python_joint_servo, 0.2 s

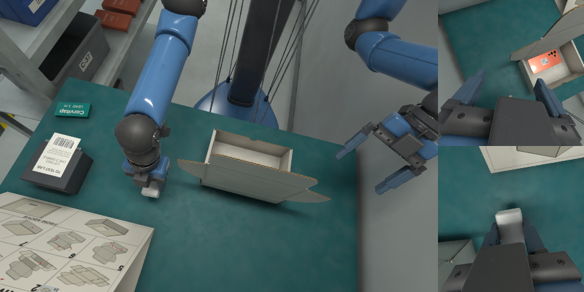R joints 1 30 56 1 -75 -3, 655 -216 70, 20 2 -98, 4 -100 -2, 43. L joints 14 10 115 25 -99 -37, 554 241 253, 48 -31 -82, -54 -84 0, 94. Torso joints 774. Base. Camera 765 -68 687, -39 0 -92, -22 97 10
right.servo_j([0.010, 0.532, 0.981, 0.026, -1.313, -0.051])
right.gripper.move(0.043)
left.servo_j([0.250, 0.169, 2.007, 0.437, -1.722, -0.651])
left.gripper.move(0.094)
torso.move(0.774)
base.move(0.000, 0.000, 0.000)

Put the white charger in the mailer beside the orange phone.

right.servo_j([0.042, 0.496, 1.081, 0.088, -1.406, -0.243])
right.gripper.move(0.039)
left.servo_j([0.250, 0.168, 2.008, 0.437, -1.722, -0.651])
